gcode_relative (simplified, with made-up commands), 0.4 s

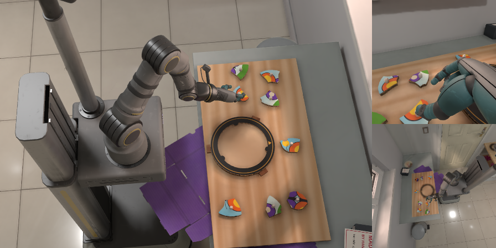R 444 217 862, 46 57 -67, 77 -63 -1, 27, tips 13 12 104, 13 67 105, 5 37 62. Base. Camera 247 -712 2503, 0 44 -90, 100 -7 -3

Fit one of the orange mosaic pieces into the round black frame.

G91 G1 X7.1 Y8.6 Z-24.4 A0.0 B0.0 C0.0 S18.4
M100 (thumb) 0.3 5.8 0.1
M100 (index) -0.6 -7.6 -0.1
